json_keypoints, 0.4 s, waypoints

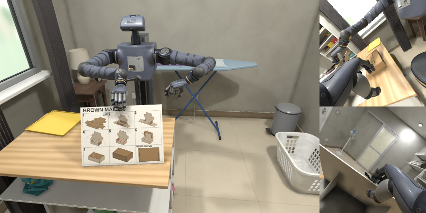R 710 70 253, 49 11 -87, 85 18 50, 26, tips 15 26 124, 20 67 125, 4 67 125, -13 67 121, -27 69 109. L 444 307 202, 2 -26 -97, -8 96 -26, 51, tips 15 -14 124, 23 -79 125, 6 -80 125, -10 -41 66, -22 -39 60. Base. Camera 1597 385 745, -87 -13 -47, -12 99 -3
{"right": {"points": [651.4, 57.4, 356.9, 690.4, 66.0, 241.5, 729.2, 74.2, 264.3], "thumb": [14.5, 26.3, 123.9], "index": [20.5, 67.1, 125.3], "middle": [4.0, 66.9, 124.9], "ring": [-12.6, 67.5, 121.0], "little": [-27.4, 69.1, 108.7]}, "left": {"points": [441.7, 337.8, 318.3, 441.1, 340.5, 193.2, 447.0, 272.6, 211.7], "thumb": [15.0, -14.1, 124.4], "index": [23.5, -79.4, 125.3], "middle": [6.0, -79.9, 125.3], "ring": [-9.9, -40.5, 65.7], "little": [-21.6, -39.2, 59.8]}, "base": [0.0, 0.0, 0.000]}

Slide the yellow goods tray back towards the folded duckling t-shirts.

{"right": {"points": [630.0, 45.2, 387.4, 668.5, 53.6, 271.7, 707.6, 61.7, 294.4], "thumb": [14.5, 25.6, 123.9], "index": [20.5, 67.2, 125.3], "middle": [4.0, 67.9, 124.9], "ring": [-12.6, 67.7, 121.0], "little": [-27.5, 69.5, 108.7]}, "left": {"points": [441.7, 337.7, 318.4, 441.1, 340.5, 193.3, 447.0, 272.5, 211.7], "thumb": [15.0, -13.9, 124.4], "index": [24.2, -79.5, 125.2], "middle": [6.0, -80.0, 125.3], "ring": [-10.0, -40.6, 65.6], "little": [-21.0, -39.1, 59.7]}}
